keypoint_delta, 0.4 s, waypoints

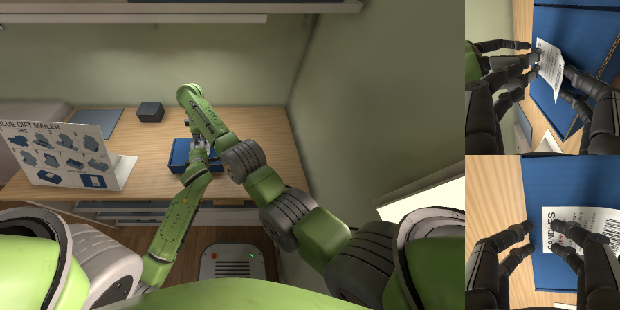R -148 576 497, -1 100 9, 3 9 -100, 22, tips 18 -20 147, 18 18 146, -18 19 146, -18 -19 146. L -141 546 402, -15 56 81, 11 83 -55, 52, tips 18 34 147, 18 -34 147, -18 -34 147, -18 34 146. Base. Head 0 55. Camera 1527, 0 82 57, 100 0 0

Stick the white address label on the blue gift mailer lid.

R501509499501499507501500496i500506503m500502502r500499500 L494498491509496504515504500t500500500i500501500m500500500r500500501 B500500500
